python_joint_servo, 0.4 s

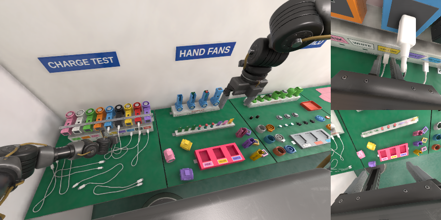R joints -35 134 39 127 -64 23 160, 414 -360 479, 0 0 -100, 0 -100 0, 110. L joints 55 34 -113 76 -1 -41 110, 605 281 50, 67 1 -74, 1 -100 -1, 24. Torso joints 925. Base. Camera 126 -14 838, 64 -12 -76, -18 -98 0
right.servo_j([-0.618, 2.332, 0.676, 2.224, -1.111, 0.407, 2.795])
right.gripper.move(0.110)
left.servo_j([0.967, 0.586, -1.969, 1.328, -0.011, -0.713, 1.911])
left.gripper.move(0.024)
torso.move(0.925)
base.move(0.000, 0.000, 0.000)

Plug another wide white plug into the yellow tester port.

right.servo_j([-0.617, 2.331, 0.676, 2.226, -1.111, 0.406, 2.796])
left.servo_j([0.972, 0.628, -1.972, 1.417, 0.002, -0.762, 1.897])
